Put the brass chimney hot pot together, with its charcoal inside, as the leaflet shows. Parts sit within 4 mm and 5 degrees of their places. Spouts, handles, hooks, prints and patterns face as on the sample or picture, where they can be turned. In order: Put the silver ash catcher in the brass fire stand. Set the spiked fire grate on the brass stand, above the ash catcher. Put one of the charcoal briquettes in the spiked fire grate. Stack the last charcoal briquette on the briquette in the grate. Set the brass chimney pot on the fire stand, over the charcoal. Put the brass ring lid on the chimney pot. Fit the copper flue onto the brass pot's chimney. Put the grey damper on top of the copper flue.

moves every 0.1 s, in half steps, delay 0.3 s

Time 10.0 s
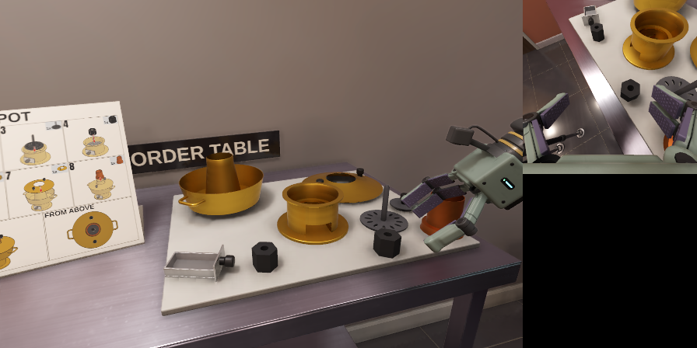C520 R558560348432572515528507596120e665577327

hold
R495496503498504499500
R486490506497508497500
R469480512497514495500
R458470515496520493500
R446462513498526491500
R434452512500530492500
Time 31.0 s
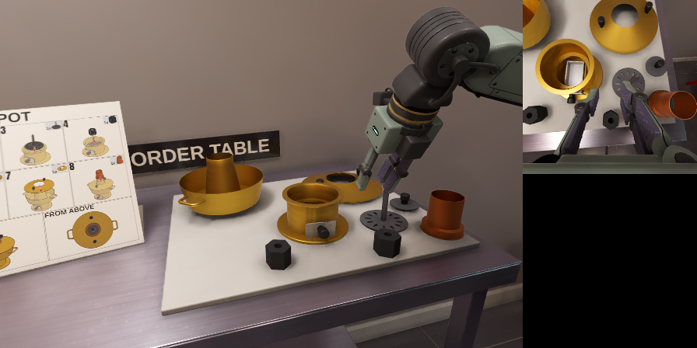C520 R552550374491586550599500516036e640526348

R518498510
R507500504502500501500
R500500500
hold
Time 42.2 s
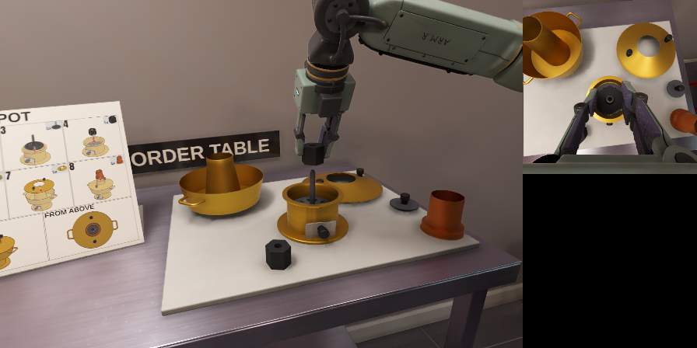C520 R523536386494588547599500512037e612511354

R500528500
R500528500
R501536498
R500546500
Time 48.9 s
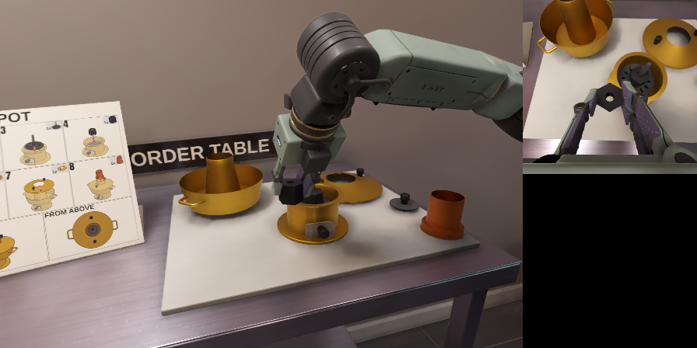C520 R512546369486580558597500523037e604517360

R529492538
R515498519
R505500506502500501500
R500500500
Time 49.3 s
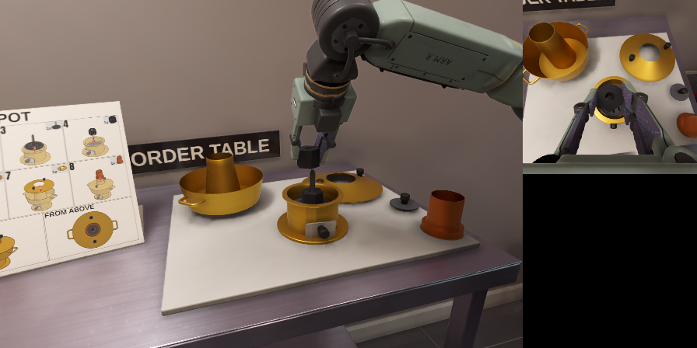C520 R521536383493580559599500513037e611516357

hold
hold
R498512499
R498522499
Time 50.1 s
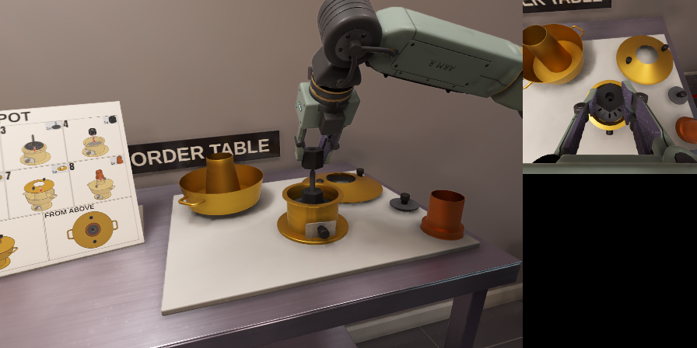C520 R523539385493580560599499512037e613517358

R500540500
R501536498e503522509
R501528498
R500522500
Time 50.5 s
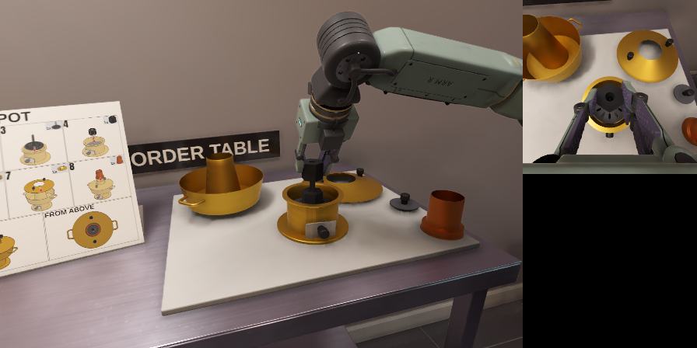C520 R523546385493580560599499512037e614520359

hold
hold
hold
R500500500500500500513
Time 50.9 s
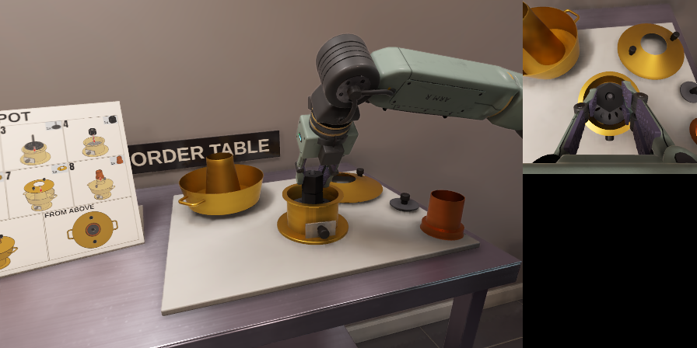C520 R523551385493580560599499512037e615523360

hold
hold
hold
hold
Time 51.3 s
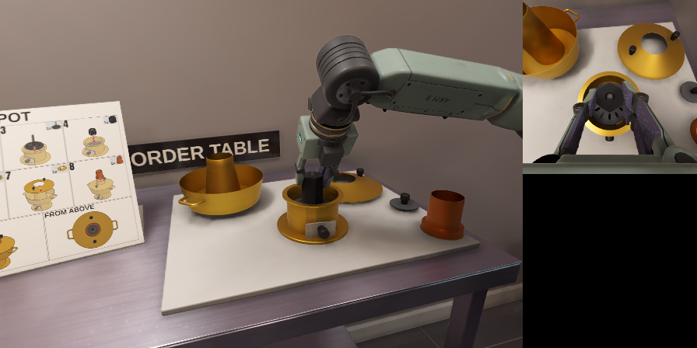C520 R523551385493580560599500512041e615523360

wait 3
R501484490
R502466478
R500448471500496500500
R495446474498490499536
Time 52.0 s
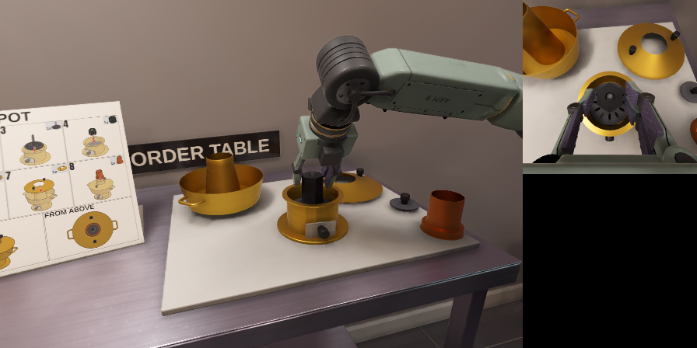C520 R523551385493580560599499512050e615523360

R484458489498478499500
R472472509498468499500
R462484524496464499500
R455490531496462499500
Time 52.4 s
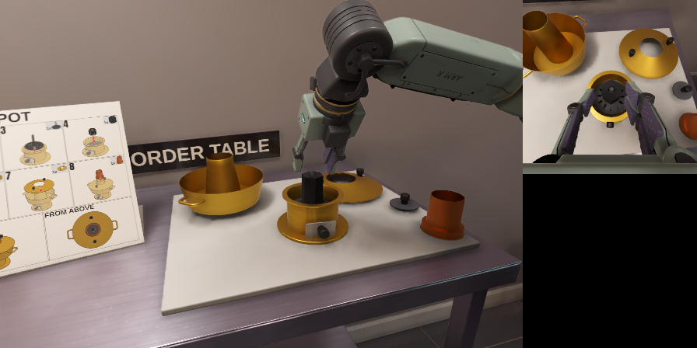C520 R523541380490580559599500517052e614519358

R449494537498462499500
R445496544498462499500
R441500551498462499500
R439500553498462499500e458534523
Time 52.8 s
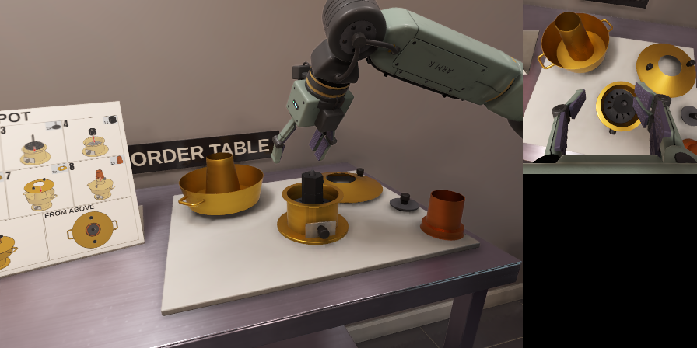C520 R515538385476582553591499542083e613522360

R435500556498462499500e450530521
R432500559498462499500
R429500563499462498500
R427498564499462498500
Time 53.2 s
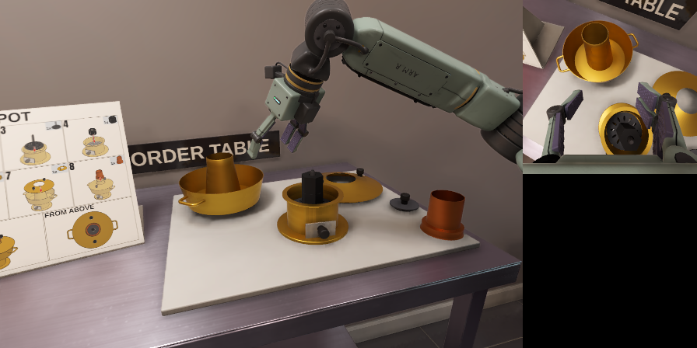C520 R502537395464583542576500565086e606528364

R432498559500466500500
R442498554500470500500
R454498543500476500500
R466500530502484501500
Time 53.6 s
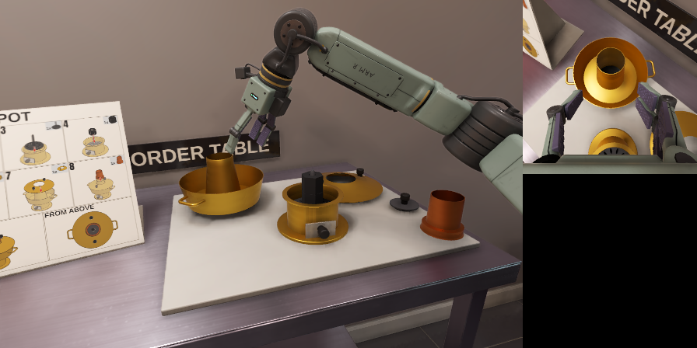C520 R488537408456585529555500583086e591531367

R483500516
hold
hold
R500500500500500500500
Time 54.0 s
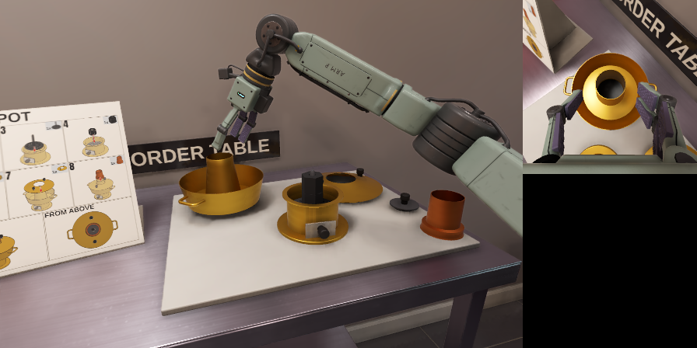C520 R479537416452585522542500591086e578531366

R500500500
hold
hold
R493512502
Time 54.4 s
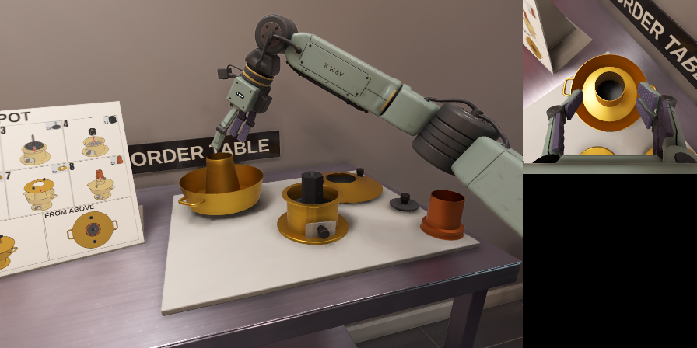C520 R479537416452585522542500591086e578531366

R486528506
R481540509
R479540508
R483532508
R488524507500500500460
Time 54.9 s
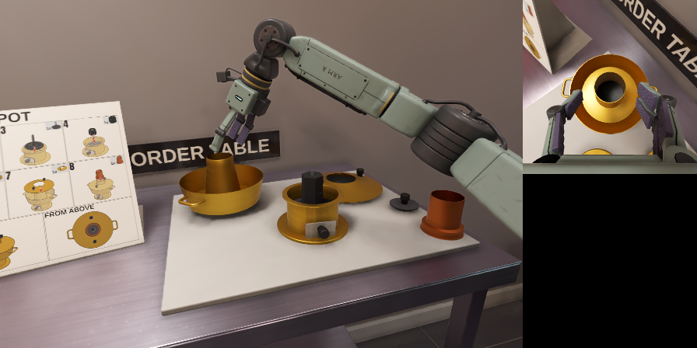C520 R478540417452585522542500591086e577532367

R494512505500500500460
R498506501500500500460
R500502500500500500460
R500500500500500500460
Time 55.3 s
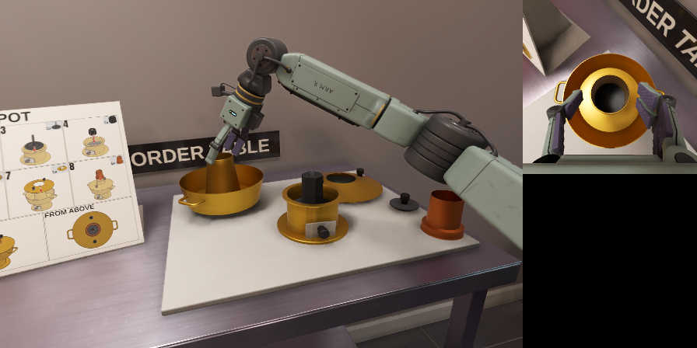C520 R474547418452585522542500591086e575536367

R500500500500500500460
R500500500500500500490
R500500500500500500490
R500500500500500500490
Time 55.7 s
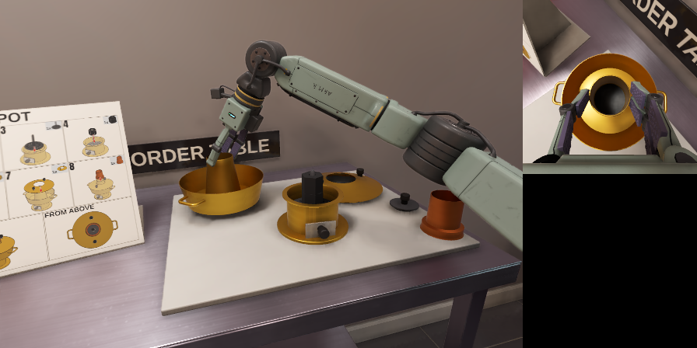C520 R474548418452585522542500591066e575536367

hold
hold
R500494500
R500488500
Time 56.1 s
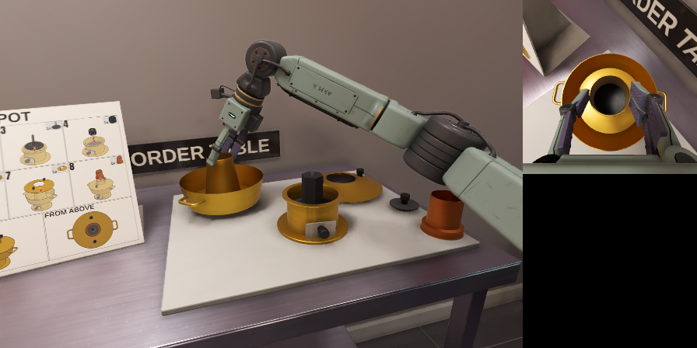C520 R474548418452585522542500591065e575536367

R500482500
R501476498
R501466496501502502500
R504460495501504502500
R514450487501508502500
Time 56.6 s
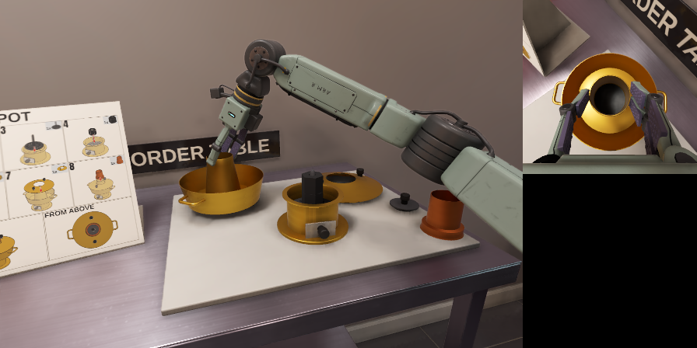C520 R474547419452585521542500591065e574535367

R527446481502516501500
R537440473502524501500
R543440467500530500500
R551440463499532502500e533468493
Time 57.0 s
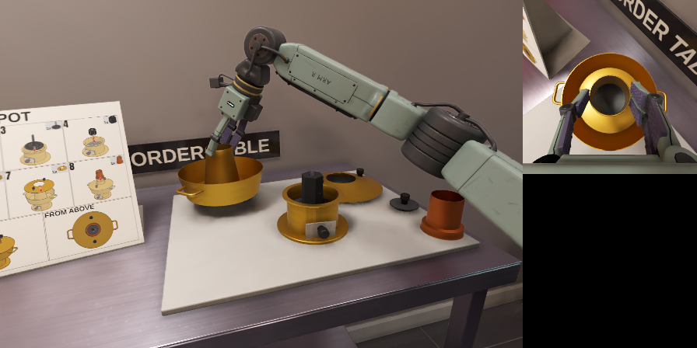C520 R474541418452585523544500590065e574532366

R553438461499534502500e534466489
R558438459500534500500
R561438457500534500500
R566444455500534500500
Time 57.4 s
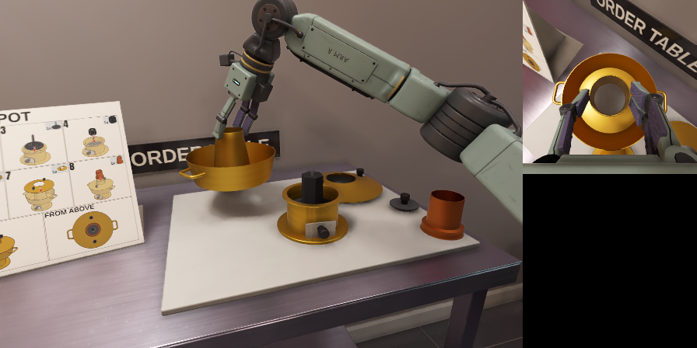C520 R483529412458585533562500579065e581525364

R572448454500536500500
R574456453498534499500
R577464450498534501500
R575476449500532500500
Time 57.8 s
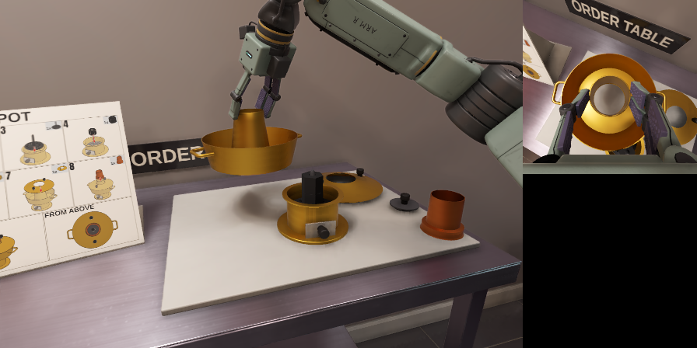C520 R495518403468584543580500561065e589516361

R573486451500530500500
R566492455500526500500
R553496463498522499500e532496491
R540496472498516499500
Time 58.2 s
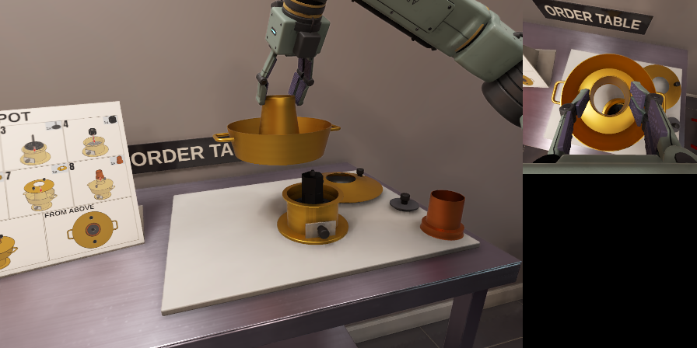C520 R510511393479585549592500539065e599510356

R527496481500510500500
R515494490500506500500
R506494495500502500500
hold
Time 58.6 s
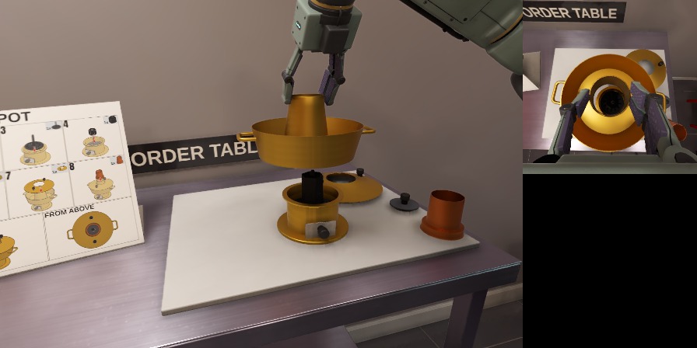C520 R521511386486585551597500525065e606508354

hold
hold
hold
hold
R501510498502498499500
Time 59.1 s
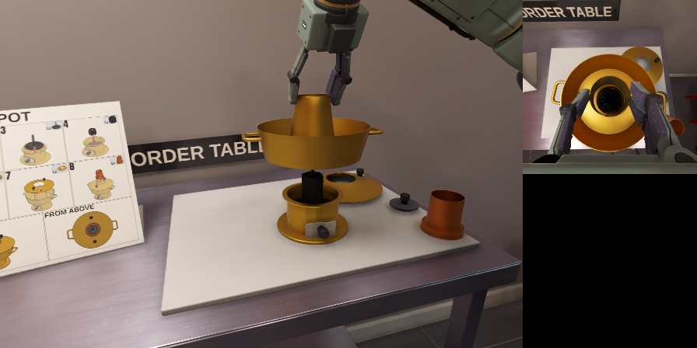C520 R523511384488585551598500521065e607508353

R502528499
R502548499503498497500
R502554499
R501554496
R501544496
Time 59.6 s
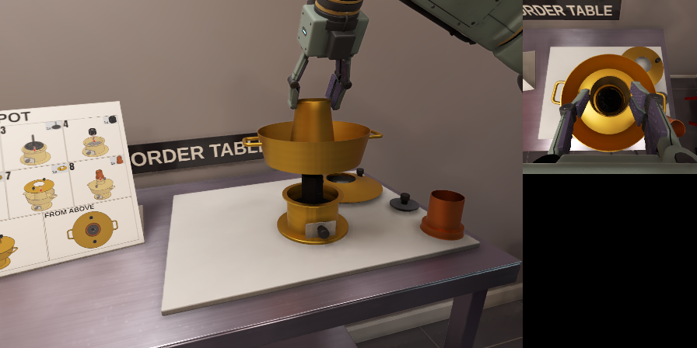C520 R523514384489584552597499522065e608509354

R501534496
R501524498
R501516498
R501512498
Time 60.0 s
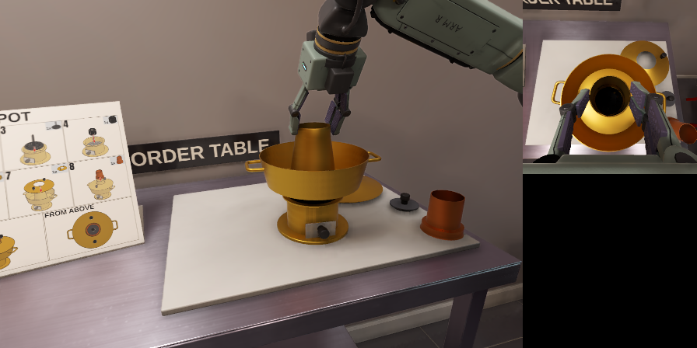C520 R524526384489584553597498523065e612514356

R501506498
hold
hold
R500502500500500500514
